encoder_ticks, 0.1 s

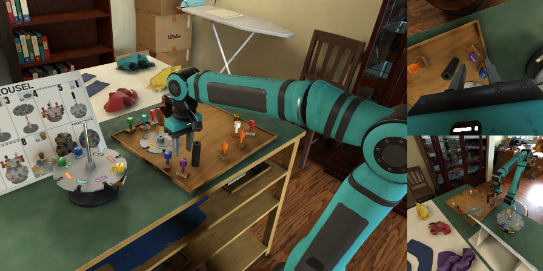R joints -8 -15 117 0 78 7, 491 62 930, 0 0 -100, -2 100 0, 42. Camera -179 600 1523, 62 -58 -53, -65 -76 7
1955,1874,3384,2050,2930,2124,42

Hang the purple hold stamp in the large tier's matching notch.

1960,1871,3387,2048,2935,2118,42
